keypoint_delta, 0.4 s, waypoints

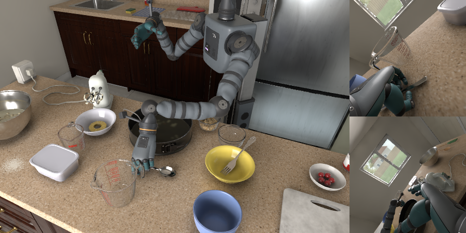R -118 380 1103, 41 10 -91, -91 16 -39, 96, tips 15 -12 123, 21 106 124, 4 106 125, -13 107 122, -28 104 102. L -115 691 614, 7 100 -2, 27 0 96, 9, tips 18 -30 106, 18 -64 107, 6 -43 74, -10 -40 66, -21 -39 59. Camera 688, 0 60 80, 100 0 0

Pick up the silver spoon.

R500500500499500500499500500 L489499505503500504498500496t500502500i499496501m500500500r500500500l500500500
